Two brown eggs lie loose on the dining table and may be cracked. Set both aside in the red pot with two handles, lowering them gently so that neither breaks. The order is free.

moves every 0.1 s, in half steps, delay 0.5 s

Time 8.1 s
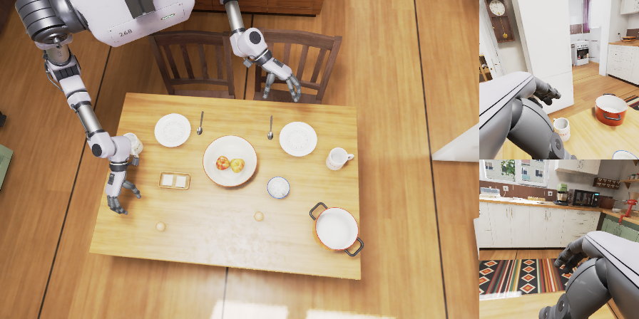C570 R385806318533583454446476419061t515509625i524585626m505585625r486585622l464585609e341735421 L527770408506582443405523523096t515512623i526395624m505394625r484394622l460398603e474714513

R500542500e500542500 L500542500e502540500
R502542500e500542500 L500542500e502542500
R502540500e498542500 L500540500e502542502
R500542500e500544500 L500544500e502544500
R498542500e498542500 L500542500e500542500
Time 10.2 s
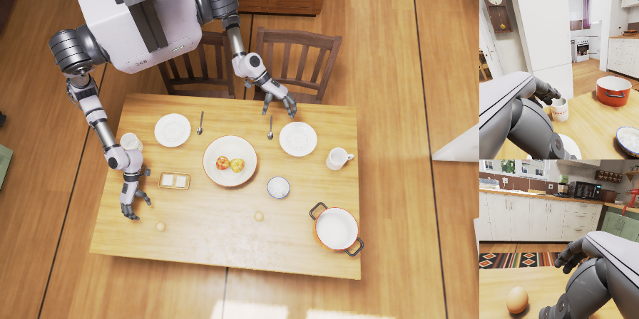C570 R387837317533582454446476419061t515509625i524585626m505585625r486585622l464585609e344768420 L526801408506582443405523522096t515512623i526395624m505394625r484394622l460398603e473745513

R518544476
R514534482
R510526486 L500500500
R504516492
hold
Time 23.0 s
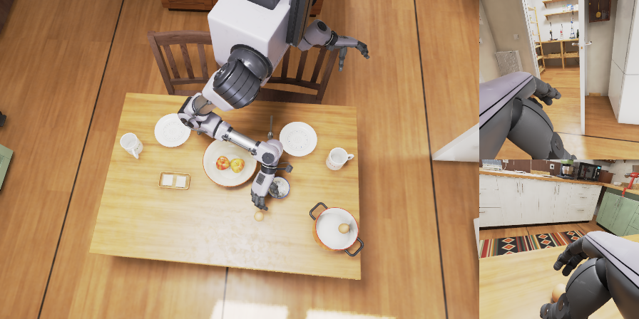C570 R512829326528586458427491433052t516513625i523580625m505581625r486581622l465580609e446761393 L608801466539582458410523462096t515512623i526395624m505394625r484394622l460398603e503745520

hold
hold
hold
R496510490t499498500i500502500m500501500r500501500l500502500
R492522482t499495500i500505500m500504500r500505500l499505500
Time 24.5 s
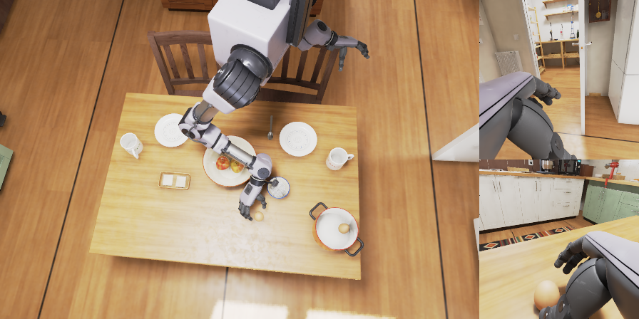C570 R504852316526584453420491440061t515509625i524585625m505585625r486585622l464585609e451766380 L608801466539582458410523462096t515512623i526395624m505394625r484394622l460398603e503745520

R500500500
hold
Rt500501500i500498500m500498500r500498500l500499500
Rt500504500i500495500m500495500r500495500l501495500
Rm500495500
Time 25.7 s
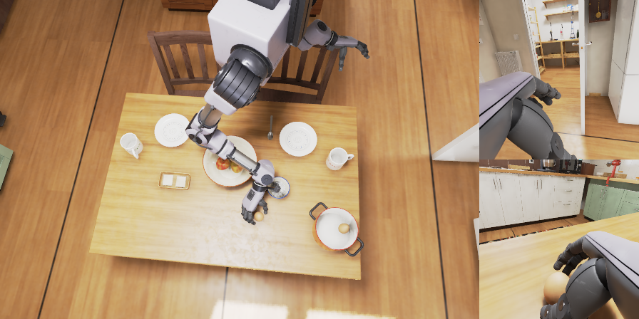C570 R506856313525585453420491440051t515513625i523579625m505578625r486579622l465579610e455768377 L608801466539582458410523462096t515512623i526395624m505394625r484394622l460398603e503745520

Rt500501500i500495500m500500499r500495500l501496500
Ri500495500m500501500r500495500l501495500
Rt500504499i500499499m500498499r500495500l501495500
Rt501510498i500498499m500496499l501496500
Rt501508499m500497500
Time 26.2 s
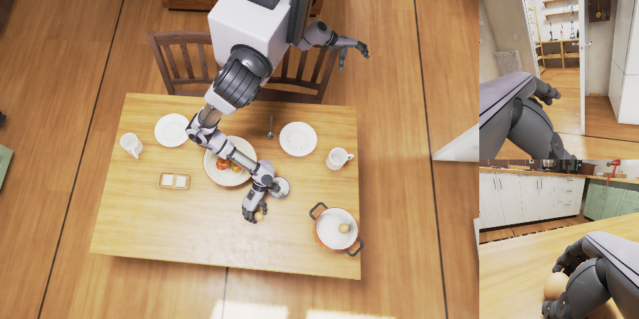C570 R506856313525585453420491440039t515517625i523571625m505572626r487571622l467573610e455768377 L608801466539582458410523462096t515512623i526395624m505394625r484394622l460398603e503745520

R500490500t500507499
R500476500t500507499i500497499m500496499
R500460500l500499500
R500448500m500495498
R500440500
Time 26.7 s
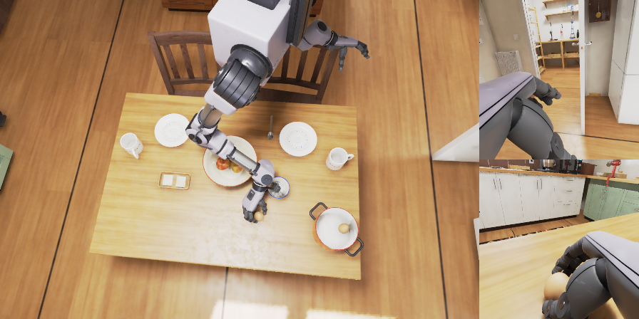C570 R506857313525585453420491440036t515519624i522569625m505572625r488564622l468566610e455768377 L608801466539582458410523462096t515512623i526395624m505394625r484394622l460398603e503745520

R498440498t501507499
R500450498t501508499i500497500
R500468500500500500500t501509499
R500484500m500495499
hold
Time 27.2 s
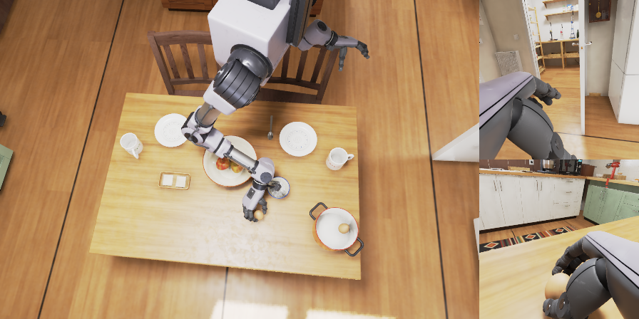C570 R506847313525585453420491440035t515520624i522568625m505572625r488564622l468564610e449765377 L608801466539582458410523462096t515512623i526395624m505394625r484394622l460398603e503745520

hold
hold
R516496498500494500500
R532492496498490500500
R556484492496484500500
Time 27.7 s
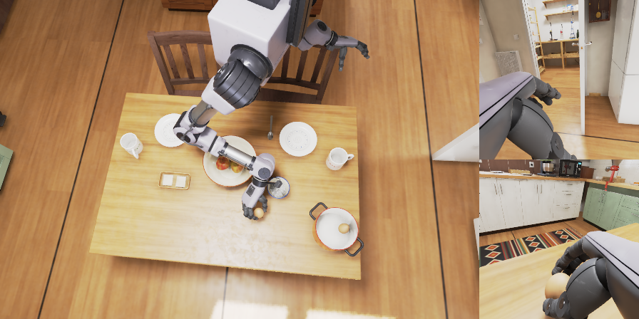C570 R506838313525585453420491440035t515520624i522568625m505572626r488564622l468564610e445763376 L608801467539582458410523462096t515512623i526395624m505394625r484394622l460398603e503745520

R572480492496478500500
R588474488496472500500
R596472486496468502500t500506499i500498499
R600470486494468502500
R600472486494468500500
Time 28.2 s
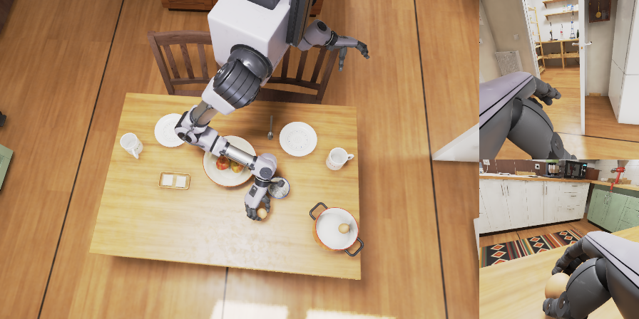C570 R512836312528584454425490435034t515520624i522568625m505572626r488564622l468564610e448765377 L608801466539582458410523462096t515512623i526395624m505394625r484394622l460398603e503745520

R598474486494468500500i500498500
R600472486494468500500t500508499
R600470486496468500500t500509499i500497500
R598472486496468500500
R590474486496470500500
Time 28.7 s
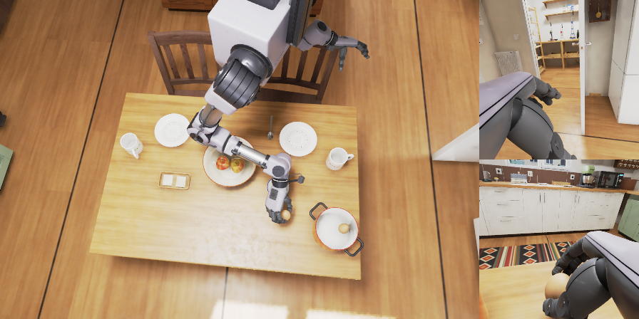C570 R537829309539583460445486418035t515520624i522568625m505572626r488564622l468564610e458770378 L608801467539582458410523462096t515512623i526395624m505394625r484394622l460398603e503745520

R576478490496476500500m500494498
R558482492496482500500t501509498
R538488494498488498500
R520494498t501507498m500495498
R506498500500496500500t501506499i500498499
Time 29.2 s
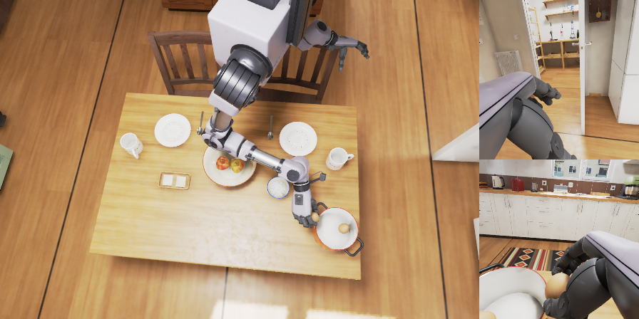C570 R563822305548582469470482406035t515520625i522567625m505572626r488564622l468564610e471774373 L608801466539582458410523462096t515512623i526395624m505394625r484394622l460398603e503745520

R500500500500498500500
Ri500499500
Rm500496499
R504502500502500504500
R508506498506500510500
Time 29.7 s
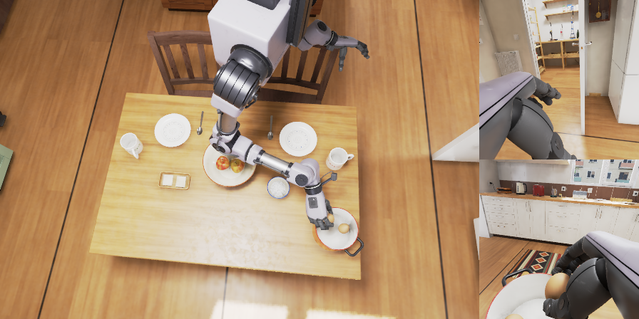C570 R573819304552581472480480404035t515520624i522567625m505571625r488564622l468564610e476775371 L608801466539582458410523462096t515512623i526395624m505394625r484394622l460398603e503745520

R514508496510500518500
R518512494512502524500
R524516492514502530500
R526518492516500532500t500508499i500497499
R526518492518500532500t500509499m500495499
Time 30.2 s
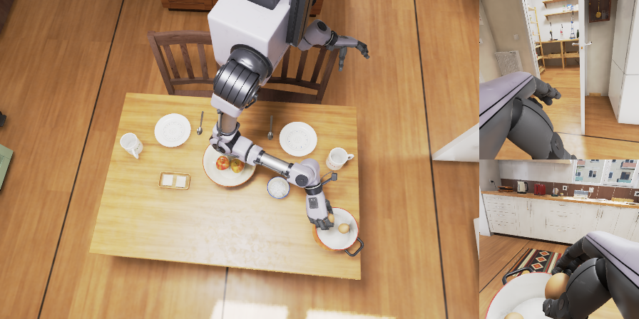C570 R573820304549583474481481404035t515520624i522568625m505572625r488564622l468564610e477775370 L608801467539582458410523462096t515512623i526395624m505394625r484394622l460398603e503745520

R524520492518500534500
R526520492518500534500
R526524492516500534500m500494498
R520536496516500532500
R514554500514500528500
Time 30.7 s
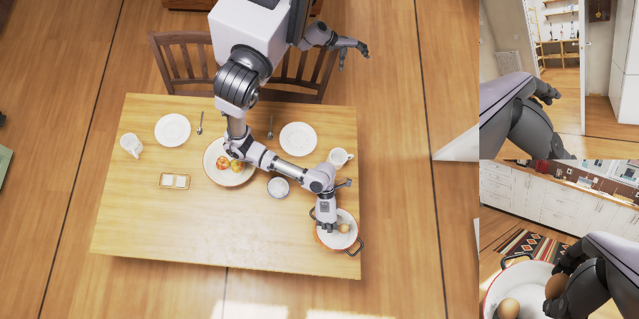C570 R578825303526595485484489402034t515520624i522567625m505572625r488564622l468564610e491776363 L608801466539582458410523462096t515512623i526395624m505394625r484394622l460398603e503745520

R502570504508500516500
R492576506
R490578506
R496568504
R502550500
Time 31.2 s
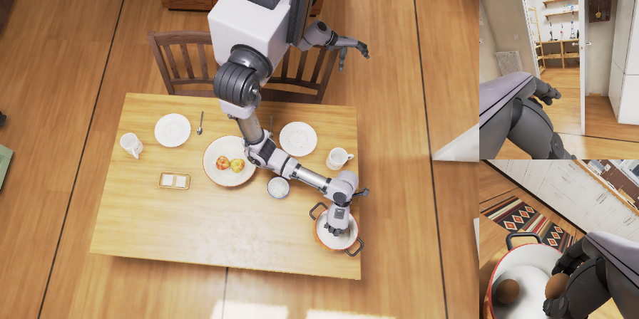C570 R583834302497600500485500401034t515520624i522567625m505572625r488564622l468564610e510772356 L609801466539582458410523462096t515512623i526395624m505394625r484394622l460398603e503745520

R500536500
R500522500500500500500
R498516502
R500508500t500506499i500499500m500495499
hold
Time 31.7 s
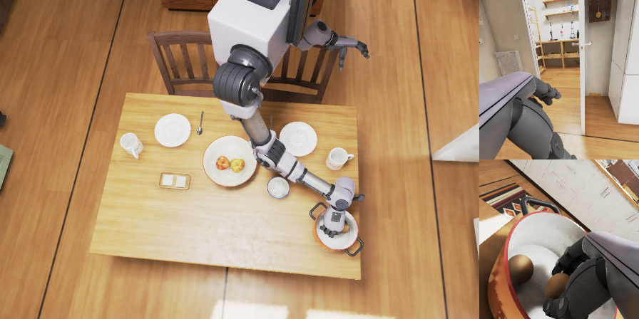C570 R581853303495600501485500401034t515520624i522567625m505572625r488564622l468564610e516770354 L608801466539582458410523462096t515512623i526395624m505394625r484394622l460398603e503745520

hold
hold
hold
hold
hold
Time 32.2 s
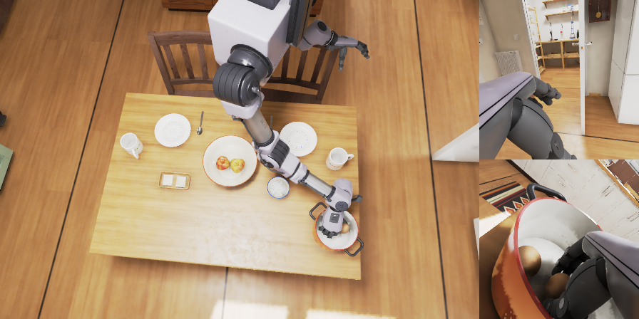C570 R581856303495600501485501401035t515520624i522568625m505572626r488564622l468564610e518769354 L608801466539582458410523462096t515512623i526395624m505394625r484394622l460398603e503745520

R498500498
hold
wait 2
Rt500505500m500496499
Rt500502500i500499500m500499500
Rt500499500i500501500m500501500
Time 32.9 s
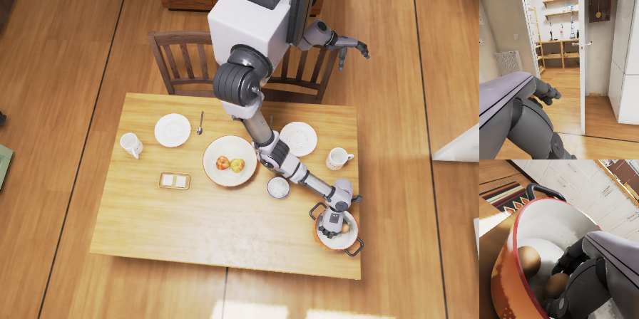C570 R581856303495600501485500401035t515520624i522568625m505572626r488564622l468564610e518769353 L608801466539582458410523462096t515512623i526395624m505394625r484394622l460398603e503745520

Rr500501500l500501500
Rt500499500i500501500m500501500r500502500l500502500
Rt500499500i500502500m500501500r500502500
Rt500497500i500503500m500503500r500504500l499503500
Rt500494500i501509500m500506500r499508500l498508500
Ri501510500m500506500r499511500l498511500
Rt500498500r499511500l498512500
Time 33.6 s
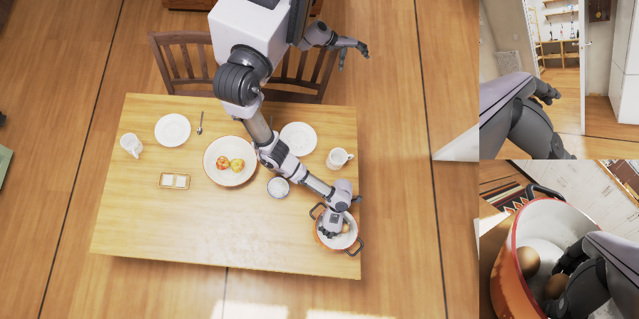C570 R581856303495600501485500401038t515518625i522569625m505573626r488565622l468565610e518769353 L608801466539582458410523462096t515512623i526395624m505394625r484394622l460398603e503745520

hold
hold
R500498500
R500484500
R500466500
